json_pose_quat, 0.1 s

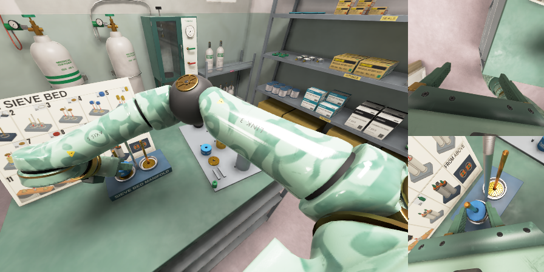R 561 2 79, 44 -41 -80, -68 -73 0, 43. L 410 407 232, 0 0 -100, 0 -100 0, 110. Base. Head -34 40. Camera 163 -48 459, 63 -43 -65, -56 -83 0
{"right": {"position": [0.561, 0.002, 0.079], "rotation": [0.118, 0.882, -0.349, 0.294], "gripper": 0.043}, "left": {"position": [0.410, 0.407, 0.232], "rotation": [0.000, 1.000, 0.000, -0.001], "gripper": 0.110}, "base": [0.000, 0.000, 0.000], "head": [-0.598, 0.701]}

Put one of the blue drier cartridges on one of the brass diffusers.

{"right": {"position": [0.561, 0.003, 0.068], "rotation": [0.118, 0.882, -0.348, 0.294], "gripper": 0.033}, "left": {"position": [0.409, 0.407, 0.232]}, "head": [-0.596, 0.701]}
